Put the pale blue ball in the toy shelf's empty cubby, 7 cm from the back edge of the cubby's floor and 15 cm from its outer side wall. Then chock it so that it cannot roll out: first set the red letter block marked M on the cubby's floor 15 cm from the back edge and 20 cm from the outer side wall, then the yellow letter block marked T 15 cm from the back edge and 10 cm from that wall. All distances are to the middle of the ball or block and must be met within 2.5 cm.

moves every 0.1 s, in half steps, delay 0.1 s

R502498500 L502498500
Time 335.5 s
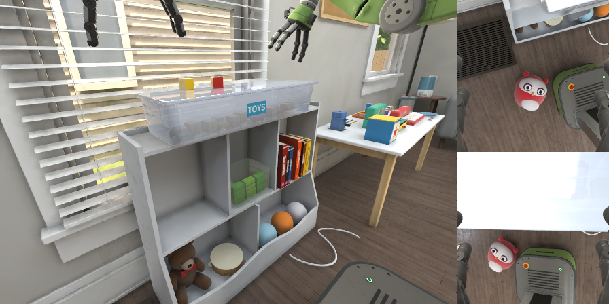C523 R556496471462592506575527560126t518426647i518574647m482574647r482426647e619477413 L460490357498595530591489539126t518574647i518426647m482426647r482574647e530462324

Lt500502499i500498499m500498499r500502499
Lt500510495i500490495m500490495r500510495
Lt500519488i500480489m500480489r500520489
Lt500523483i500476484m500476484r500524484
Lt500518485i500480486m500480486r500520486
hold
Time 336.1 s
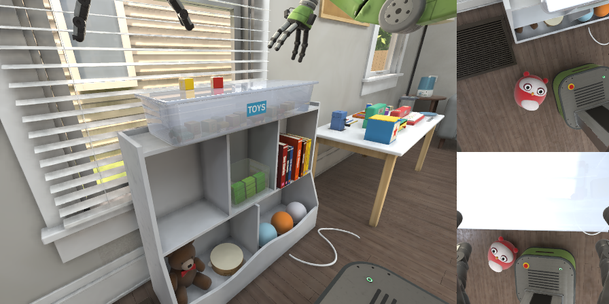C523 R556496471462592506575527560126t518426647i518574647m482574647r482426647e619477414 L460490357498595530591489539126t518595633i518406635m482406635r482594635e530462324

Li500495496m500495496r500505496
hold
Lt500499500
R519494503504504501500 L515496514500516510500t500494505i500507504m500507504r500493504
R545488510508510501500 L531494537500540522500t500488510i500513508m500513508r500487508
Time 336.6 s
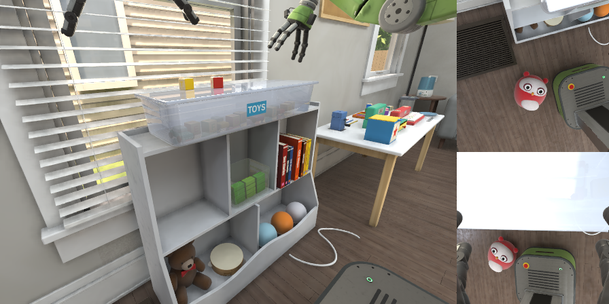C523 R557495472462592508576527560126t518426647i518574647m482574647r482426647e620477413 L461490358497595531593492535126t518599628i518399630m482399630r482601630e531463324

R572482517513514502500 L547492559498564535500t500487511i500513508m500513508r500487508
R589478523517518503500 L556490571496580543500t500488509i500512508m500512508r500488508
R598476525519518503500 L560490575492586546500t500488508i500511507m500511507r500489507
R598476527516518501500 L556490571490588545500t500489507i500512508m500512508r500488508
R596476527514514501500 L551492568487590541500t500490506i500511507m500511507r500489507
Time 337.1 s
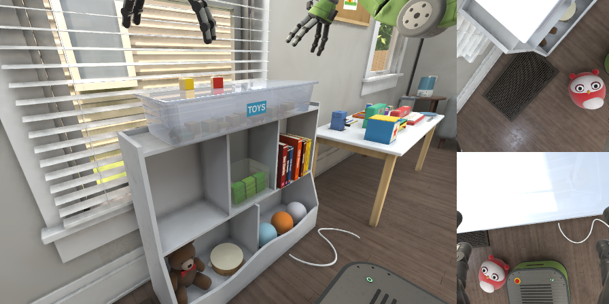C523 R580490478462588527583521551126t518426647i518574647m482574647r482426647e630481406 L474488376483593532589529465126t518580643i518418642m482418642r482582642e544470328

R594476528513512502500 L546494565483590540500t500494502i500513505m500513505r500487505
R592474528508508501500 L543494559481590540500t500503498i500502501m500502501r500498501
R592476528504502499500 L542494553478590538500t500501500i500501501m500501501r500499501
R581480522500496500500 L539494548476590535500
R560484516496492499500 L534494545475592533500t500498501i500505502m500505502r500495502
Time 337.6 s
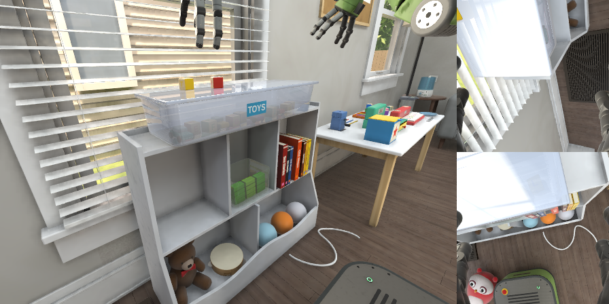C523 R604483485461586534585519549126t518426647i518574647m482574647r482426647e639479406 L486486392477592532519537409126t518577645i518425646m482425646r482575646e550471331

R534490508496494499500 L532494541475592529500t500486504i500524506m500524506r500476506
R513496502 L529496537474592527500t500498501i500499500m500499500r500501500
L531500535474594527500i500494498m500494498r500506498
L535502534477594529500
L541504537479594528500
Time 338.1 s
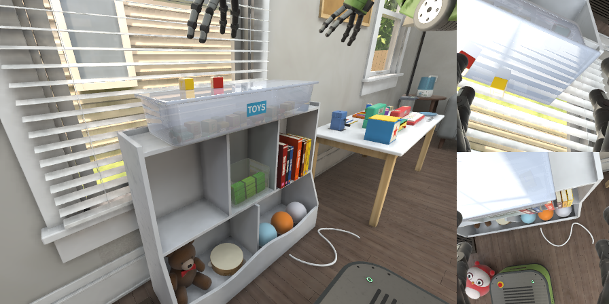C523 R608482487461587531584520551126t518426647i518574647m482574647r482426647e640477408 L494486403478593530434508425126t518573647i518428647m482428647r482572647e551470336

R502498498 L548506538481594528500
L538504528487572521500
L518502511496534509500
Le482540526
Re498498500
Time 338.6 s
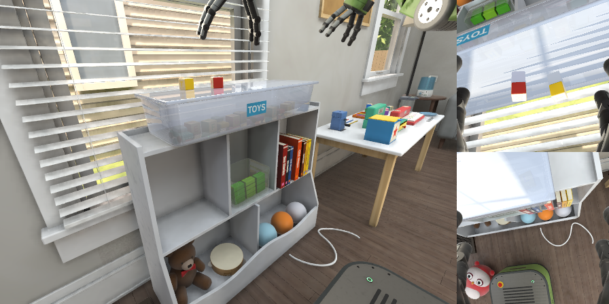C523 R608482487461587531584520551126t518426647i518574647m482574647r482426647e640477408 L502487409480593531406490467126t518574647i518426647m482426647r482574647e551473339

hold
L500496498
hold
hold
hold
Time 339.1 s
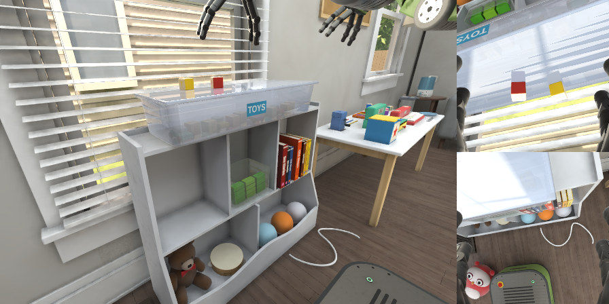C523 R608482487461587531584520551126t518426647i518574647m482574647r482426647e640476408 L502487409480593531406491466126t518574647i518426647m482426647r482574647e551475340

R502498498 L501498496
hold
hold
R501498496 L504500499498506502500
L525506516494538513500e505508505
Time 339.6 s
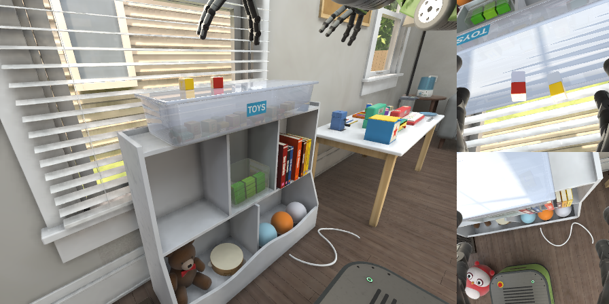C523 R608482486461587531584520551126t518426647i518574647m482574647r482426647e640476408 L502487409480593531406490468126t518574647i518426647m482426647r482574647e551475339

L549514534488574524500e515512503
Re500498502 L563520544487592531500e523514502
L569520546490596534500
L575526545492594536500
L578530547493592538500
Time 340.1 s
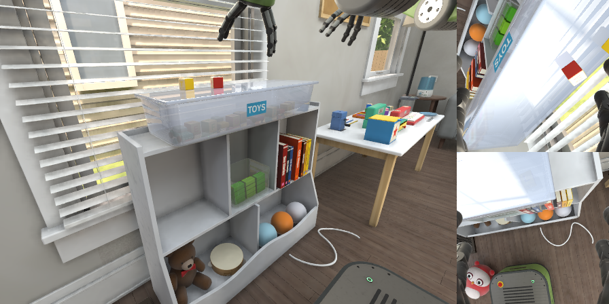C523 R608482486461587531584520551126t518426647i518574647m482574647r482426647e640476408 L518492420481591537418464545126t518574647i518426647m482426647r482574647e557479339

L580532549491592540500
L580530551491590542500
L582532550490588545500
L585534552486588547500
L587532553484588548500
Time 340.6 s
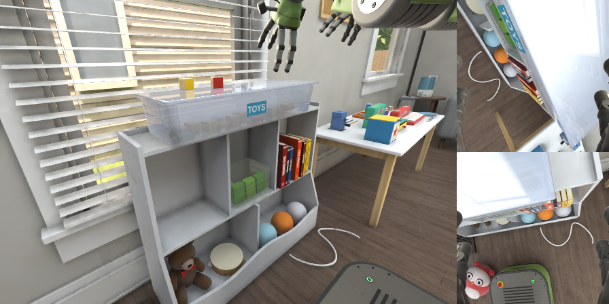C523 R608482486461587531584520551126t518426647i518574647m482574647r482426647e640476408 L540501435479587544497454589126t518574647i518426647m482426647r482574647e564482339

L587532553482586548500
L587534553480582548500
L582532550480578548500
L566524539482560538500
L543514527487542527500
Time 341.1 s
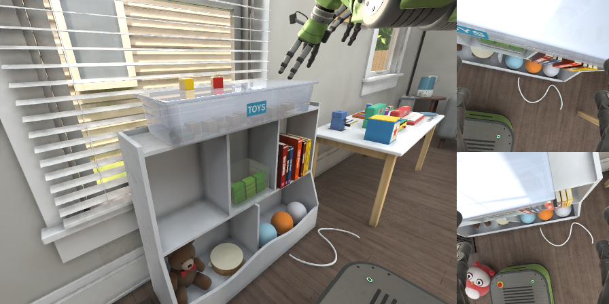C523 R608482487461587531584520551126t518426647i518574647m482574647r482426647e640476408 L562510448474586545571486569126t518574647i518426647m482426647r482574647e571481347

L521506513494522513500
L506502501
hold
hold
hold
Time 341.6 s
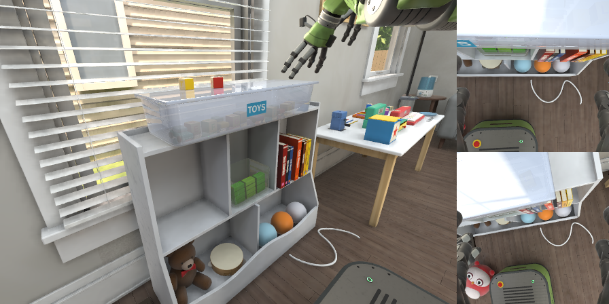C523 R608482486461587531584520551126t518426647i518574647m482574647r482426647e640476407 L565511450473585545578492562126t518574647i518426647m482426647r482574647e572480349

hold
hold
L498498498
hold
hold
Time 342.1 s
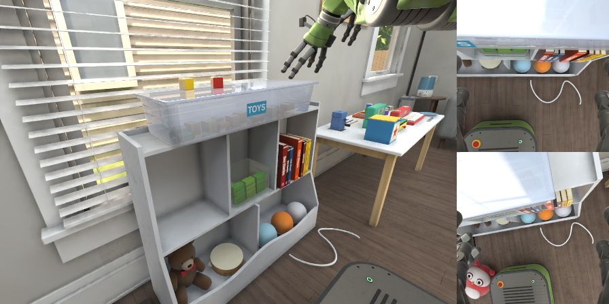C523 R608482486461587531584520551126t518426647i518574647m482574647r482426647e640476408 L565511450473585545578492562126t518574647i518426647m482426647r482574647e572480349

hold
R500500498 L500500498
R500504498 L500504498
R499512496e500512500 L500512498e500506500
R501520496e500522502 L499520496e500516500
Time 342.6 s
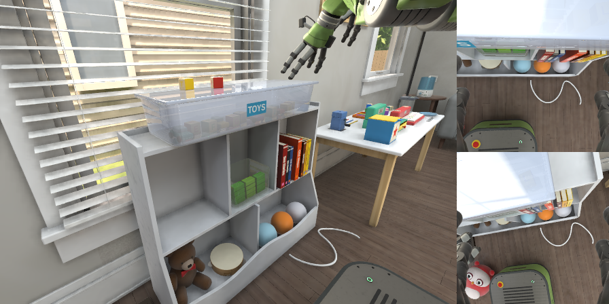C523 R608484486461587531584520551126t518426647i518574647m482574647r482426647e640478407 L565512451473585545578492562126t518574647i518426647m482426647r482574647e572481349

R502526498e500528502 L499528496e500528500
R500532498e498534502 L500532498e500534502
R500538498e498538502 L500538498e500538502
R499544496e500544500 L499544496e500542500
R499550496e500548498 L499550496e500546500
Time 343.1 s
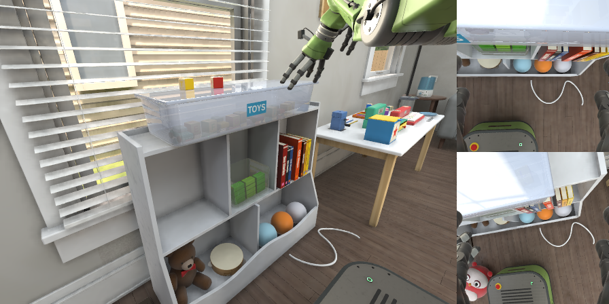C523 R608492487461587531584520551126t518426647i518574647m482574647r482426647e640485407 L565521450473585545578492562126t518574647i518426647m482426647r482574647e572488349

R499548496e500548500 L500548498e500548502
R500546498e500546502 L500548498e500548502
R500542498e500544502 L500542498e500544502
R499540496e500542502 L502540498e500542502
R499538496e500542502 L502540498e500542502
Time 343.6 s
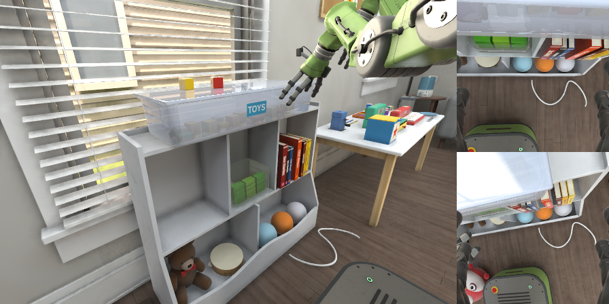C523 R608507487461587531584520551126t518426647i518574647m482574647r482426647e640500407 L565535450473585545578492562126t518574647i518426647m482426647r482574647e572502348

R499540496e500542502 L499542496e500544502
R500542498e500544502 L499544496e500544502
R500544498e500544502 L500544498e500544502
R500544498e500544500 L500544498e500544502
R501542496e500542500 L500540498e500542502
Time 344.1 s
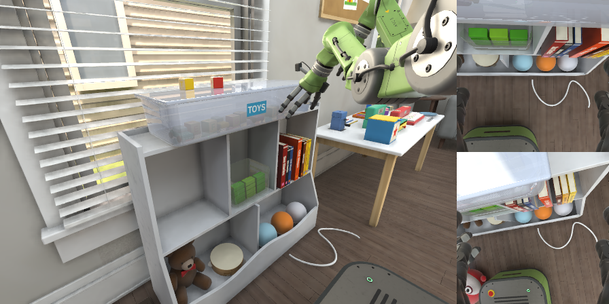C523 R608519487461587531584520551126t518426647i518574647m482574647r482426647e640512407 L565547450473585545578492562126t518574647i518426647m482426647r482574647e572514348

R501538496e500542502 L500538498e500540502
R500540498e498542502 L500540498e500542502
R500540498e498542502 L500542498e500542502
R500540498e498540502 L500540498e500542502
R500536498e500540502 L499536496e500540502
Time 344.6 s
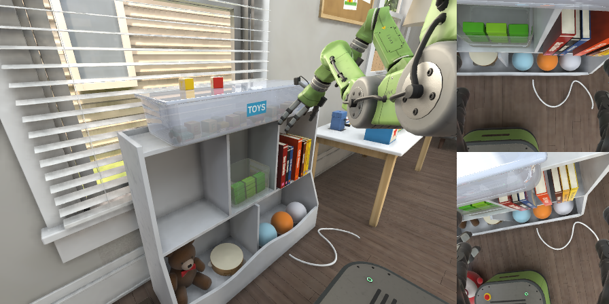C523 R608530486461587531584520551126t518426647i518574647m482574647r482426647e640523407 L565558450473585545578492562126t518574647i518426647m482426647r482574647e572526348

R499540496e500542500 L499540496e500542500
R499540496e500542500 L500542498e500542502
R500538498e500540502 L500540498e500540502
R500536498e498538502 L500536498e500538502
R500540498e500540500 L502540498e500540502
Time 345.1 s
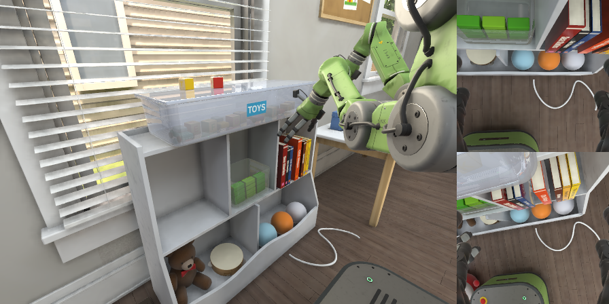C523 R608541486461587531584520551126t518426647i518574647m482574647r482426647e640534407 L564569450473585545578492562126t518574647i518426647m482426647r482574647e572537348

R500538498e500540500 L502538498e500540502
R500536498e500538502 L500536498e500538502
R500536498e500538502 L500536498e500538502
R499538496e500540500 L500540498e500540502
R499538496e500540500 L500538498e500540502
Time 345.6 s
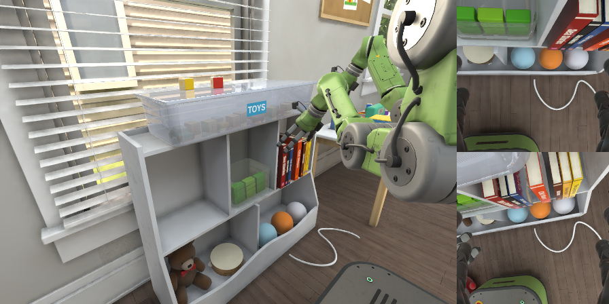C523 R608552486461587531584520551126t518426647i518574647m482574647r482426647e640545407 L565580450473585545578492562126t518574647i518426647m482426647r482574647e572548348

R502538498e500540502 L500538498e500538502
R502536498e500538502 L500536498e500538502
R500536498e500536502 L500536498e500538502
R500536498e498538502 L500536498e500538502
R500536498e498538502 L500536498e500538502
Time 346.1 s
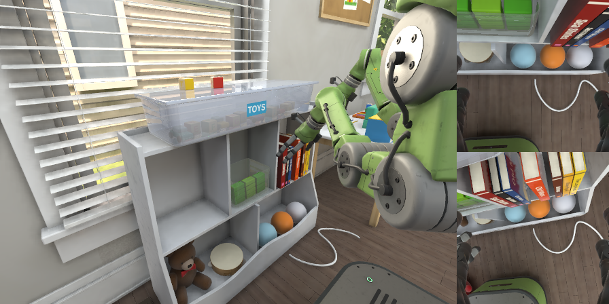C523 R608562486461587531584520551126t518426647i518574647m482574647r482426647e640555407 L565590450473585545578492562126t518574647i518426647m482426647r482574647e572558348

R500536498e500538500 L500538498e500538500
R500534498e500536500 L500536498e500536502
R500532498e500534502 L500532498e500534502
R500526498e498530502 L500526498e500532502
R500520498e499526504 L500520498e499530504
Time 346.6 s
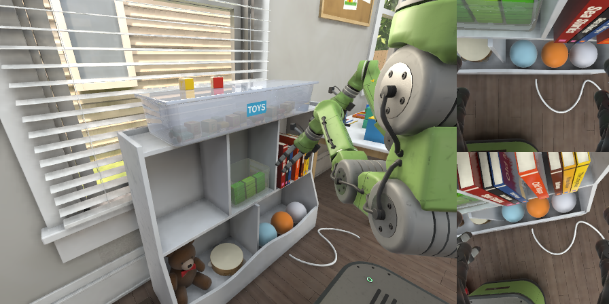C523 R608571486461587531584520551126t518426647i518574647m482574647r482426647e640565407 L565600450473585545578492562126t518574647i518426647m482426647r482574647e572568348

R500512498e499518504 L500514498e499520504
R502506498e498510502 Le498508502
Re500504502
R500500498
hold
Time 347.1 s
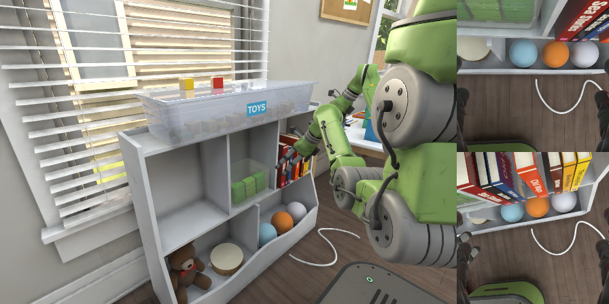C523 R608573486461587531584520551126t518426647i518574647m482574647r482426647e640567408 L565602450473585545578492562126t518574647i518426647m482426647r482574647e572570349

hold
hold
R500502498e500502500 L500502498e498502502
R500508498e500508500 L500508498e498508502
R500516498e500516500 L500518498e498518502
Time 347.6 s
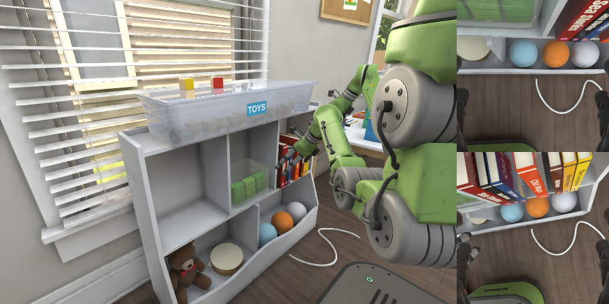C523 R608574486461587531584520551126t518426647i518574647m482574647r482426647e640568408 L565602450473585545578492562126t518574647i518426647m482426647r482574647e572571349

R500524498e500526500 L500526498e500526502
R500532498e500532498 L500532498e500530500
R500540498e499536496 L502540498e500534500
R502540498e500538498 L502540498e500536500
R501536496e500536500 L500536498e500536502
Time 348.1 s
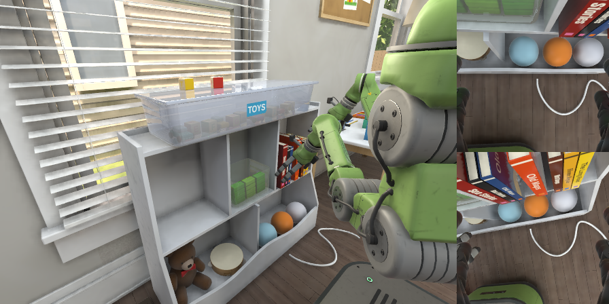C523 R608582486461587531584520551126t518426647i518574647m482574647r482426647e640575407 L565611450473585545578492562126t518574647i518426647m482426647r482574647e572577348

R500532498e500534500 L500532500e500534502
R500530498e498532502 L500530500e500532502
R500530498e498532502 L500530498e500532502
R500532498e500534502 L500532498e500532500
R500532498e500534500 L500534498e500534500
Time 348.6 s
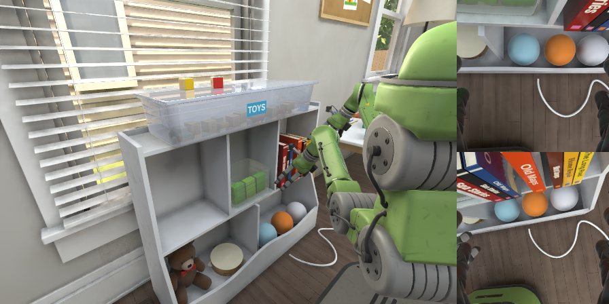C523 R608593486461587531584520551126t518426647i518574647m482574647r482426647e640586407 L565621450473585545578492562126t518574647i518426647m482426647r482574647e572588348

R500532498e500534500 L500534498e500534502
R500530498e500532502 L500530498e500534502
R500532498e500534502 L500532498e500534502
R500532498e500534502 L500530500e500534502
R500534498e500534500 L500534500e500534502
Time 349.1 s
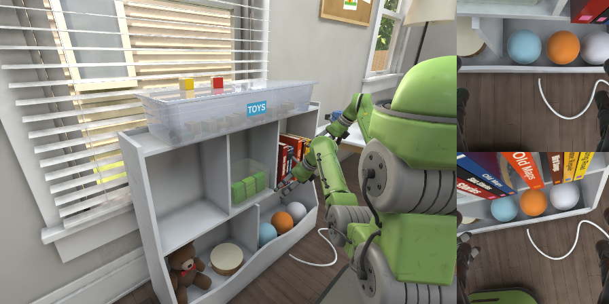C523 R608602486461587531584520551126t518426647i518574647m482574647r482426647e640595407 L565630450473585545578492562126t518574647i518426647m482426647r482574647e572598348

R500530498e500532500 L500532498e500532502
R500530498e500530502 L500530498e500532500
R500528498e500530502 L500528498e500530502
R500530498e500530502 L500530498e500530502
R500530498e500530502 L500530498e500530502
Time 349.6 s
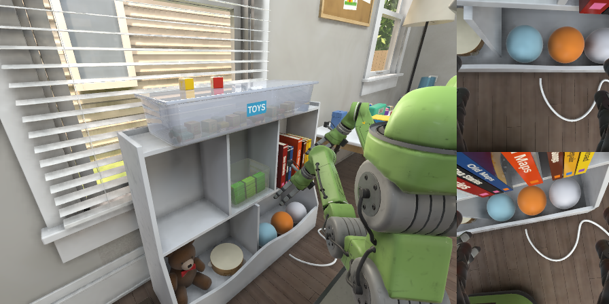C523 R608610486461587531584520551126t518426647i518574647m482574647r482426647e640604407 L565639450473585545578492562126t518574647i518426647m482426647r482574647e572606348

R500528498e500530502 L500530500e500530502
R500528498e500530502 L500530500e500530502
R500528500e500530502 L500528498e500530502
R500530500e500530500 L500528498e500530500
R500528498e500530500 L500528498e500530502
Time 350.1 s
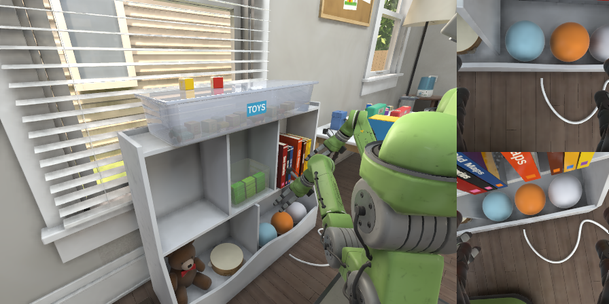C523 R608619486461587531584520551126t518426647i518574647m482574647r482426647e640612407 L564647450473585545578492562126t518574647i518426647m482426647r482574647e572614348

R500528498e500530500 L500528498e500530502
R500528498e500530500 L500528500e500530502
R502528498e500530502 L500528500e500530502
R502530498e500532502 L502530498e500532502
R500530498e500532502 L502532498e500532500
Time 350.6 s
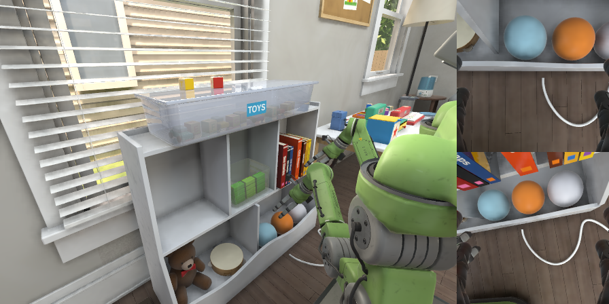C523 R608627486461587531584520551126t518426647i518574647m482574647r482426647e640620407 L565655450473585545578492562126t518574647i518426647m482426647r482574647e572623348

R500528498e500530502 L500530498e500530502
R500528500e500528500 L500528500e500530502
R500528500e500528500 L500528500e500530502
R500528498e500530500 L500528498e500528500
R500526498e500530502 L500528498e500528500
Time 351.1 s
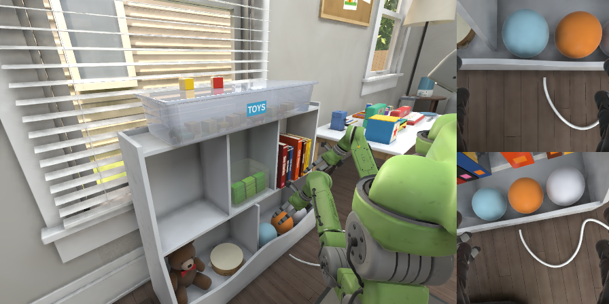C523 R608635486461587531584520551126t518426647i518574647m482574647r482426647e640628407 L565664450473585545578492562126t518574647i518426647m482426647r482574647e572631348

R500524498e500528502 L500526498e500528502
R500526498e500528502 L500526500e500528502
R500528498e500528500 L500526500e500528502
R500528500e500528500 L500526500e498530502
R500526500e500528502 L500526498e498530502
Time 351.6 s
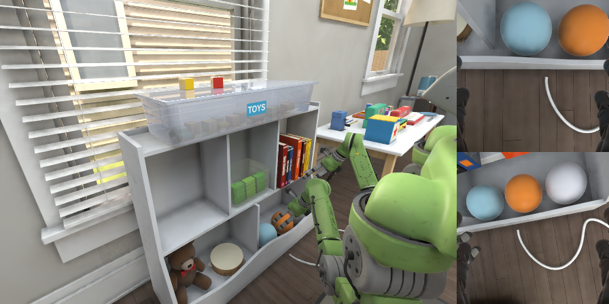C523 R608643486461587531584520551126t518426647i518574647m482574647r482426647e640636407 L565671450473585545578492562126t518574647i518426647m482426647r482574647e572639349

R500524498e499528504 L500526498e498528502
R500518498e499524504 L500520498e499526504
R500510500e499514504 L500510500e499518504
Le500504502
Re498500500 Le498500502
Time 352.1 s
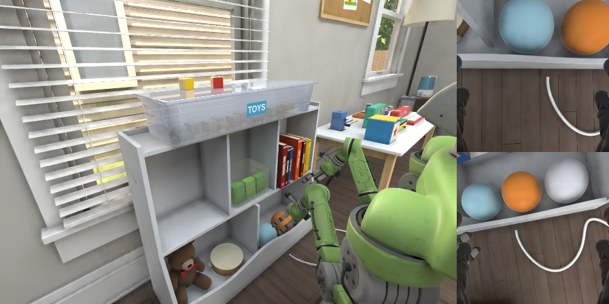C523 R608647486461587531584520551126t518426647i518574647m482574647r482426647e640641408 L565675450473585545578492562126t518574647i518426647m482426647r482574647e572644349

R500498498 L500500498
hold
hold
L492518512
L480538526
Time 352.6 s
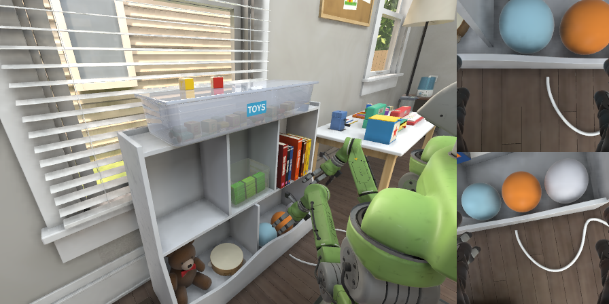C523 R608647486461587531584520551126t518426647i518574647m482574647r482426647e640641408 L564677451473585545578492562126t518574647i518426647m482426647r482574647e572644349

L472554538
L469562544498500500500
L466568547494500501500
L468566546492498503500
L471556542493498505500
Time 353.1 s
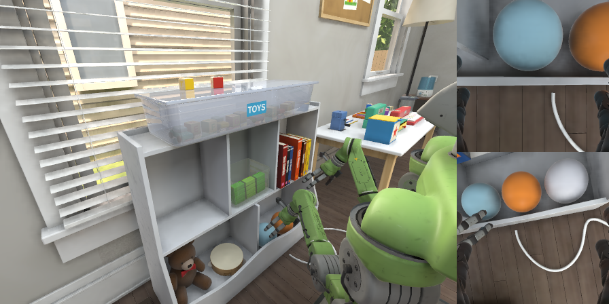C523 R608647486461587531584520551126t518426647i518574647m482574647r482426647e640641408 L556694463472587540578496563126t518574647i518426647m482426647r482574647e570645361

L479542532493498505500
L489524518
hold
hold
hold
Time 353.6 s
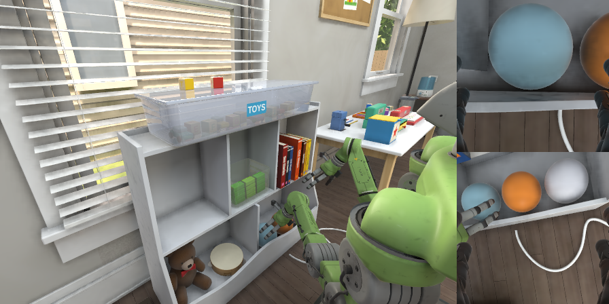C523 R608647486461587531584520551126t518426647i518574647m482574647r482426647e640641408 L553700467469588537577500564126t518574647i518426647m482426647r482574647e569644367

L491518508
L483540517
L478554522
L478556526
L480554524
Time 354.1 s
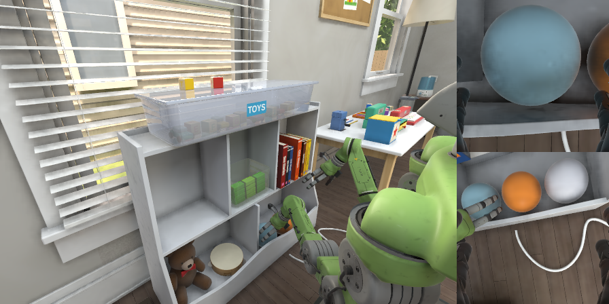C523 R608647486461587531584520551126t518426647i518574647m482574647r482426647e640641408 L549711472469588537577501564126t518574647i518426647m482426647r482574647e568644373

L483546519
L486536515
L488530512
L492524510
L493516507
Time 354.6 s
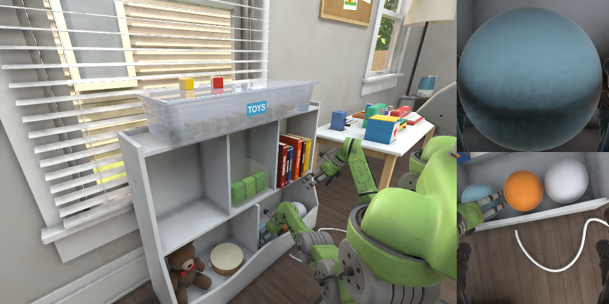C523 R608647486461587531584520551126t518426647i518574647m482574647r482426647e640641408 L545721476469588537577500564126t518574647i518426646m482426647r482574647e566643379

L496508503
L498502500
hold
Lm500503500r500497500
Lm500508500r500492500
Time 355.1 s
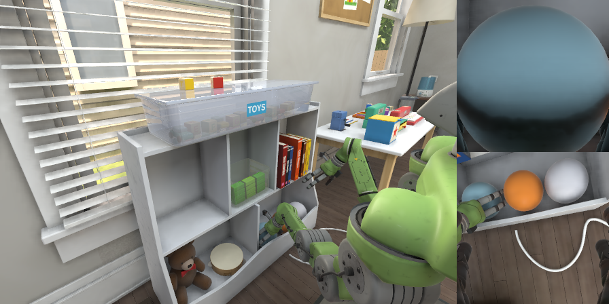C523 R608647486461587531584520551126t518426647i518574647m482574647r482426647e640641408 L545722477469588537577500564126t518574646i518425646m482427647r482573647e566642380

Lt500499501m500508501r500492501
Lt500490503i500514504m500511504r500489504
Lt500480505i500528507m500522506r500478506
Lt500474505i500537506m500533506r500468506
L500498500500498502500t500478504m500535505r500467505
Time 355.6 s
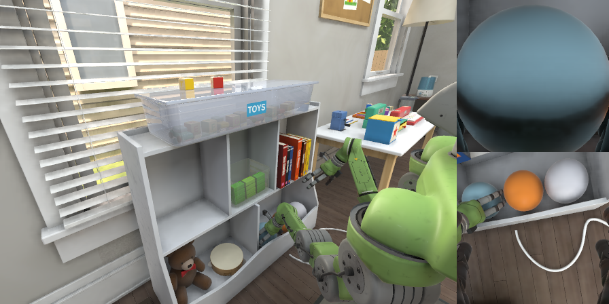C523 R608647486461587531584520551126t518426647i518574647m482574647r482426647e640641408 L545722477469588537577500564123t519569648i518430647m482432648r482566648e566642380

L502480498
L504456497504498501500
L508430501513496504500m500532504
L513418504520494509500
L521410502525492514500
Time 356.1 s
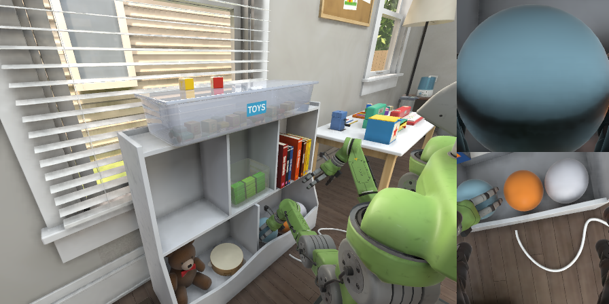C523 R608647486461587531584520551126t518426647i518574647m482574647r482426647e640641408 L546709477465583543575497566122t519569648i518431647m482433648r482566648e568645373

L527408493524490518500
L535412467514490522500
L538420440503492526500
L539430422493494528500
L536436416487494527500
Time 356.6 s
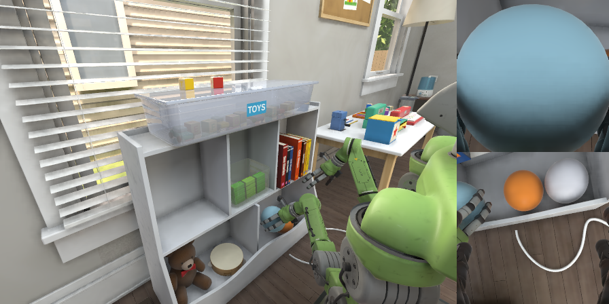C523 R608647486461587531584520551126t518426647i518574647m482574647r482426647e640641408 L554687465447570548571505571122t519569648i518431648m482433648r482566648e575648360

L531448423484494523500
L526460439485496517500
L514476465490496510500
L504490487
hold
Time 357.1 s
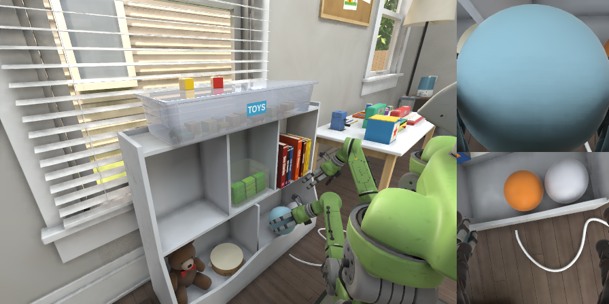C523 R608647486461587531584520551126t518426647i518574647m482574647r482426647e640641408 L559678452437567540567521571122t519569648i518431648m482433648r482566648e578647354

hold
hold
hold
R500496498
R500492498e500494500 L500492500e500488500
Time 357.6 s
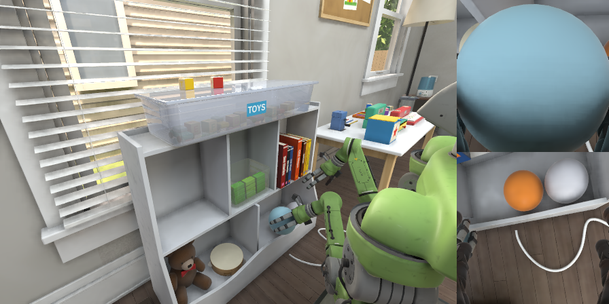C523 R608647486461587531584520551126t518426647i518574647m482574647r482426647e640641408 L559678452437567539567521571122t519569648i518431648m482433648r482566648e578646354

R500486498e500488502 L500486500e500482500
R502478500e500478500 L502478498e500476500
R502472500e500472500 L502472498e500474500
R500466498e500466500 L500464500e500466500
R500460498e500462500 L500462500e500460500
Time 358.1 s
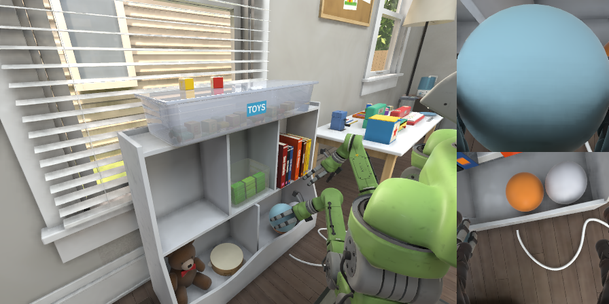C523 R608641486461587531584520551126t518426647i518574647m482574647r482426647e640635408 L559672452437567539567521571122t519569648i518431648m482433648r482566648e578640354

R500454498e500454500 L500454498e500454500
R500448498e500450502 L500448498e500452500
R500442498e499448504 L500442500e500450502
R500440500e499446504 L500440500e500450502
R500446500e498448502 L500446498e500452502
